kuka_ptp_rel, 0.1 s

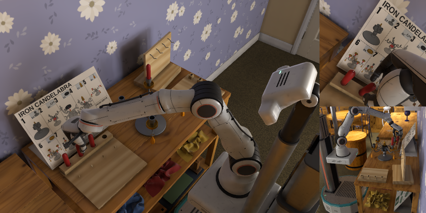R joints -37 26 88 -48 48 48, 659 365 101, 0 0 -100, 100 -4 0, 21, tips 21 37 177, 22 97 178, 9 62 105, -14 57 94, -30 55 84. Torso joints 381. Base. Camera -103 727 1154, 44 -53 -72, -76 -65 1

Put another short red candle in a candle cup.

GRIP(18.6)
SET_thumb({thumb_x -0.1, thumb_y 2.9, thumb_z 0.0})
SET_index({index_x 0.2, index_y -1.4, index_z 0.1})
